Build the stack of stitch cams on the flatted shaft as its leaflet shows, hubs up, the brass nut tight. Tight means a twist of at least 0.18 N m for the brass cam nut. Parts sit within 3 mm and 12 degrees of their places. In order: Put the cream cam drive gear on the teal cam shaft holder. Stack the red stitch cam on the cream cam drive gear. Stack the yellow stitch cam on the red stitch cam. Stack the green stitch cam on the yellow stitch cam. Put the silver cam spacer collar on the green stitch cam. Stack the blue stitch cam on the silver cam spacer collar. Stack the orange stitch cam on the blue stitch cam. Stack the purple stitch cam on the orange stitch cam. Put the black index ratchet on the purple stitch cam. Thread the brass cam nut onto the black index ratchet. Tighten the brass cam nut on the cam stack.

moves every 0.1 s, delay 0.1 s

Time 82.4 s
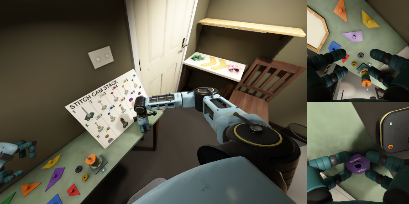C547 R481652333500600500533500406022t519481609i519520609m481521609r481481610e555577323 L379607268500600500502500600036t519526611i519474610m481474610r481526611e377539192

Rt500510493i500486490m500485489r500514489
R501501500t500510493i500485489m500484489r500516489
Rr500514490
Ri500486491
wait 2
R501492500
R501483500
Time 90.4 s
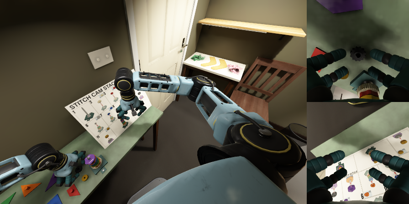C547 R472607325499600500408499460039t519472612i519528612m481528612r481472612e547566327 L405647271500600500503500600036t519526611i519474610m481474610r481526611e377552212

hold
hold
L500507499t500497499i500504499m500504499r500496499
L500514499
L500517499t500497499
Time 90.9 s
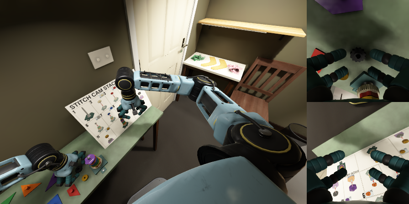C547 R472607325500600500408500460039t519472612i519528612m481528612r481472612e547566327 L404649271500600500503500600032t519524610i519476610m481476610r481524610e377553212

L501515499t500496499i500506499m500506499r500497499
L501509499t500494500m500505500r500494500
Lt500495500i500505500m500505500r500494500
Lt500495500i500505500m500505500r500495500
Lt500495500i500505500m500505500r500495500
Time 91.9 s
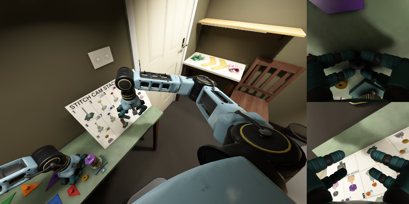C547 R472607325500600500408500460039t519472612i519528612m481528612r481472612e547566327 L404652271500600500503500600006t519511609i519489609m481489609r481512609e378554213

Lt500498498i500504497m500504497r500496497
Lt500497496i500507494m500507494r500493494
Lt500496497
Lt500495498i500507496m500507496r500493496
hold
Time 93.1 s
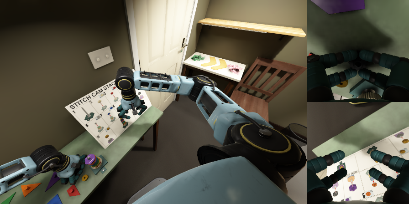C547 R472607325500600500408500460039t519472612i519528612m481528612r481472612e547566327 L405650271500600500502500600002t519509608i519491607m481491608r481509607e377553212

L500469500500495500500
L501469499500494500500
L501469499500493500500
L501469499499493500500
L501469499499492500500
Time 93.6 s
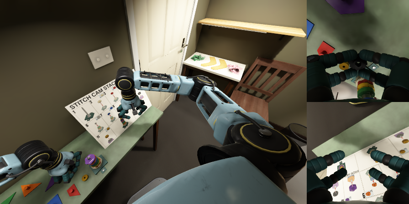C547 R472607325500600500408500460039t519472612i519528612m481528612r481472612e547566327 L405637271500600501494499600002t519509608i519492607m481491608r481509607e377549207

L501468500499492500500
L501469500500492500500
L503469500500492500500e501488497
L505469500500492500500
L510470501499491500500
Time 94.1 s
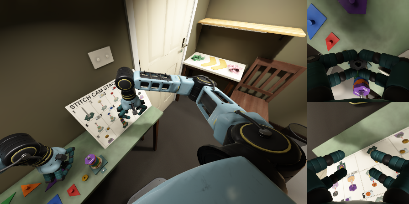C547 R472607325500600500408500460039t519472612i519528612m481528612r481472612e547566327 L405624271500600501483499599002t519509608i519492607m481491608r481509607e377544204

L521475504499490500500
L534482508499489500500
L545492511500488500500t500495496m500507494r500495497
L550500513500487500500
L545504511500490500500e509497539
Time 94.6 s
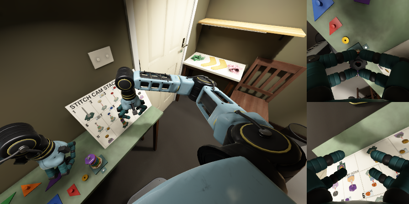C547 R472607325500600500408500460039t519472612i519528612m481528612r481472612e547566327 L416616274500600500468500595002t519509608i519492607m481491608r481509607e378541213

L536505508500494499500e509498532
L522503504e506498519
L511502501
hold
hold
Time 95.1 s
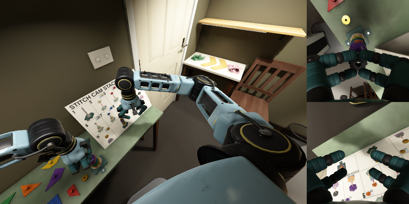C547 R472607325500600500408500460039t519472612i519528612m481528612r481472612e547566327 L427618277500600500461500592002t519509608i519492607m481491608r481509607e380540221

hold
hold
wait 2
L500500498
hold
hold
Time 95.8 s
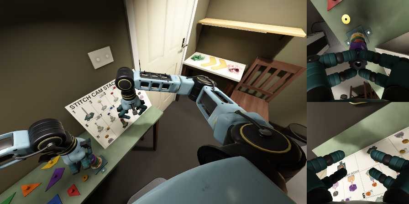C547 R472607325500600500408500460039t519472612i519528612m481528612r481472612e547566327 L427618277501600500461500592002t519509608i519492607m481491608r481509607e380540220

L500499499
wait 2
L500502500500507500500
L500505500500513500500
L501508499500517500500
L501510499500517500500
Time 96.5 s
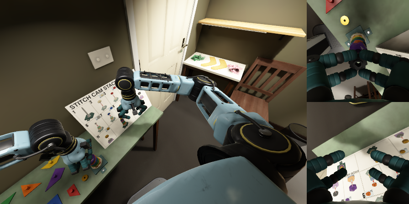C547 R472607325500600500408500460039t519472612i519528612m481528612r481472612e547566327 L427619277501600500472500596002t519509608i519492607m481491608r481509607e380541221

L501512499501513501500
L501513499501508501500
L501513499501504500500
L500512499500502500500
L500508499
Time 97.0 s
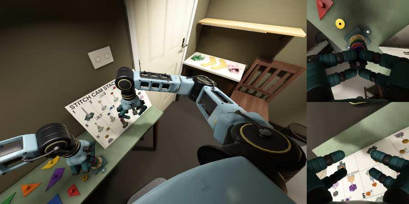C547 R472607325500600500408500460039t519472612i519528612m481528612r481472612e547566327 L427625277500600500484500599002t519509608i519492607m481491608r481509607e380543222

L501504499500501500500
hold
hold
hold
Lt500497498i500503499m500504497r500498499
Lt500499500i500499500m500499500r500500499
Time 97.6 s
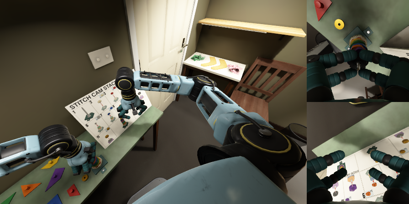C547 R472607325500600500408500460039t519472612i519528612m481528612r481472612e547566327 L427626277500600500485500599002t519509608i519492607m481491608r481509607e380544222

Lt500502500i500498500m500498500r500502500
Lt500505500i500496500m500496500r500504500
Lt500510500i500489500m500489500r500511501
Lt500519503i500480503m500480503r500520503
L500499500i500482504m500484504r500518504
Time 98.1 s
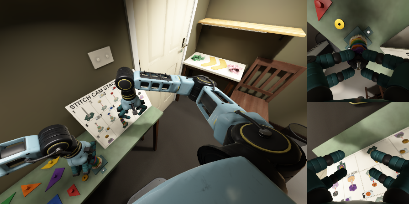C547 R472607325500600500408500460039t519472612i519528612m481528612r481472612e547566327 L427626276500600500485500599021t519519609i519482608m481482609r481518609e380544222

Lt500509503i500490503m500490503r500510503
Li500497502m500497502r500503502
Lt500501501
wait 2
L500494498
L500484497
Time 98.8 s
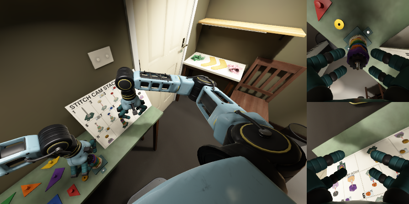C547 R472607325500600500408500460039t519472612i519528612m481528612r481472612e547566327 L427625277500600500485500599039t519528612i519472612m481472612r481528612e380544222

L493476489500494500500
L483474475500485500500
L474483461500476500500
L468498452499470500500e491506437
L470519456499467500500e495512447
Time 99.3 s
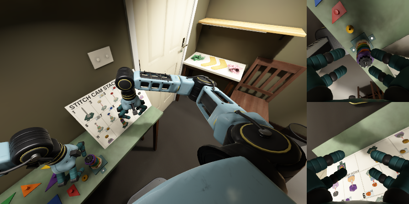C547 R472607325500600500408500460039t519472612i519528612m481528612r481472612e547566327 L420618267500600501464499593039t519528612i519472612m481472612r481528612e377542206

L479540468499466500500
L489554482499466500500
L496561492499466501500
L500557496499472501500
L501547498500481501500e500523512
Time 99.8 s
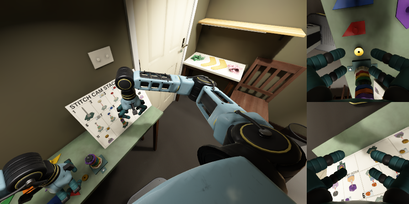C547 R472607325500600500408500460039t519472612i519528612m481528612r481472612e547566327 L414638259500600500425500566039t519528612i519472612m481472612r481528612e376550201

L501532498501490500500
hold
hold
hold
hold
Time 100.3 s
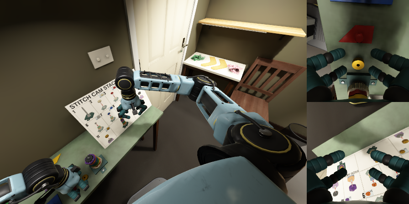C547 R472607325500600500408500460039t519472612i519528612m481528612r481472612e547566327 L414646258500600500419500559039t519528612i519472612m481472612r481528612e376554202

L501507500t500497498i500503498m500503498r500497498
L501515500
L501518499t500497498i500503498m500503498r500497498
L501515499t500497498i500503498m500503498r500497498
Lt500497499i500503499m500503499r500497499
L501504499t500496499i500503499m500503499r500497499
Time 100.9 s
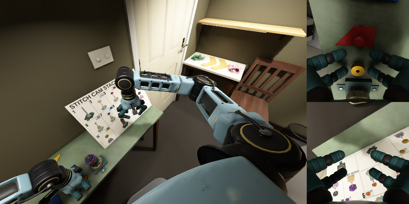C547 R472607325500600500408500460039t519472612i519528612m481528612r481472612e547566327 L414651258500600500419500559032t519524609i519476610m481476610r481524610e377557204

Lt500495500i500505500m500506500r500495500
Lt500495500i500505500r500495500
Lt500495500i500505500m500505500r500495500
Lt500495500i500505500r500499500
Lt500495500i500505500m500500499
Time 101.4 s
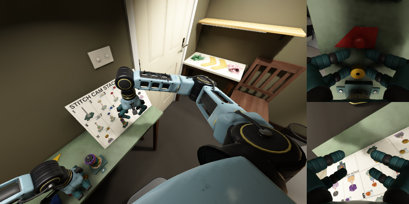C547 R472607325500600500408500460039t519472612i519528612m481528612r481472612e547566327 L414652258500600500419500559019t519517609i519482609m481481610r481520609e377557204

Lt500495500i500505500
Lt500495500i500505500
Lt500499500i500503500
Lt500500499i500501498m500504498r500497498
Lt500499498i500503497m500506497r500494497
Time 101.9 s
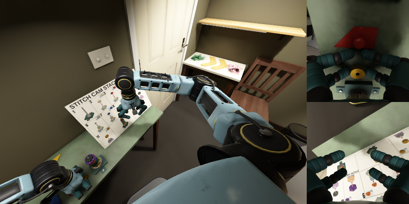C547 R472607325500600500408500460039t519472612i519528612m481528612r481472612e547566327 L414652258500600501419500559007t519511609i519488609m481480609r481520609e377557204

Lt500498497i500504496m500508496r500493496
Lt500498498
Li500502499
hold
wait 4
L501491499
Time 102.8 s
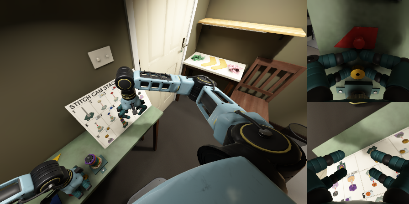C547 R472607325500600500408500460039t519472612i519528612m481528612r481472612e547566327 L414652258500600500419500559002t519509606i519491606m481482608r481519608e377557204

L501483499500499500500
L501475499500497500500
L501472499499493500500
L500470500499488500500
L500470500499483500500
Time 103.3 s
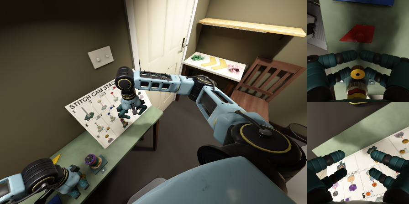C547 R472607325500600500408500460039t519472612i519528612m481528612r481472612e547566327 L414643258500600500416500554002t519509606i519491606m481482608r481519608e376554201

L501469500500480500500e500489493
L501469499500479500500
L501468500500479500500
L501469500500479500500
L501469500499479500500
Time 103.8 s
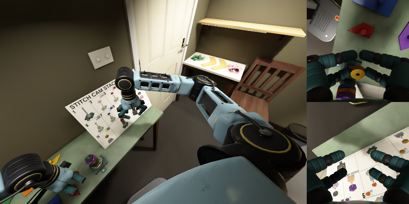C547 R472607325500600500408500460039t519472612i519528612m481528612r481472612e547566327 L414630259500600501404500527002t519509606i519491606m481482608r481519608e376550196

L502469500499479500500
L504469502499478500500
L507470505500478500500
L515475512500475500500
L522482520500472500500
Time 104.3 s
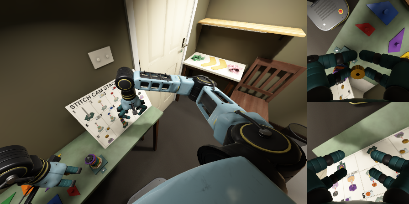C547 R472607325500600500408500460039t519472612i519528612m481528612r481472612e547566327 L416618260500600500400500495002t519509606i519491606m481482608r481519608e376547197

L530492526500470500500e502490546
L533500529500470500500
L530504526500477500500
L525505521500485500500
L516504512
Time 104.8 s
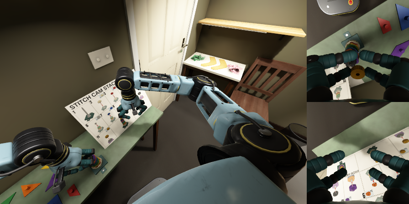C547 R472607325500600500408500460039t519472612i519528612m481528612r481472612e547566327 L427617271499600499409499459002t519509606i519491606m481482608r481519608e378545215

hold
hold
hold
hold
hold
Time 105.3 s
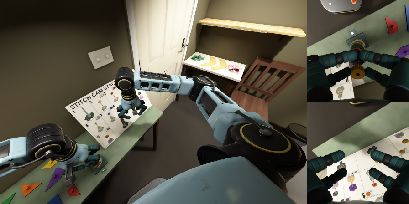C547 R472607325500600500408500460039t519472612i519528612m481528612r481472612e547566327 L429618272500600500410500457002t519509606i519491606m481482608r481519608e379545218

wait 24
L501502500
L501505500
L501507500
L501508499
L501507499
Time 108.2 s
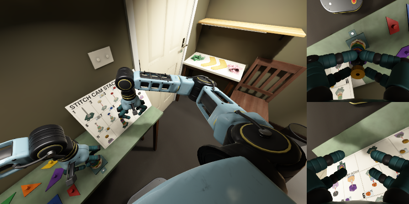C547 R472607325500600500408500460039t519472612i519528612m481528612r481472612e547566327 L429620272500600500410499457002t519509606i519491606m481482608r481519608e379546218

L501506499
L500506499
L500505499
hold
hold
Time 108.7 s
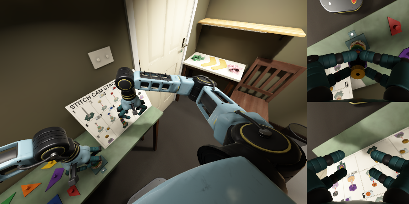C547 R472607325500600500408500460039t519472612i519528612m481528612r481472612e547566327 L429622272500600500410500457002t519509606i519491606m481482608r481519608e379547219

L501501499m500506497
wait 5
L499500498500510500500t500499500i500501499m500507496r500492496
L498499497500522500500t500498499i500503498m500510495r500490495
L495499497500538500500m500510494r500490494
L492500498500551500500t500498499i500503498r500490494e499495495
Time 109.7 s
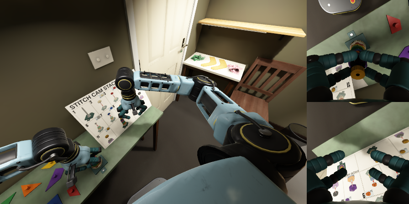C547 R472607325500600500408500460039t519472612i519528612m481528612r481472612e547566327 L428622272500600500404500470000t519508606i519493605m481482608r481518608e379547217

L491500500500561500500
L491500503500567500500i500501499
L491500505500570500500t500501501i500499501m500508496r500492496
L492500507500572500500t500504502i500495503m500502499r500497499
L493500508500572500500t500504503i500494504m500501500r500498500e500497502
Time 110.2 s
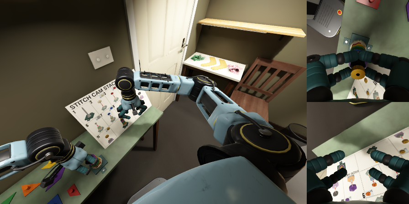C547 R472607325500600500408500460039t519472612i519528612m481528612r481472612e548566327 L425623273501600500417501556000t519508606i519493604m481482608r481518608e378546216

L494500509501572501500t500501500i500498501m500505497r500495497e501496504
L496500510501572501500t500497497i500504497m500509494r500490494e502496507
L498499510501573501500t500496497i500506496m500510494e503496509
L501499511500573500500r500490494
L503499510500572500500
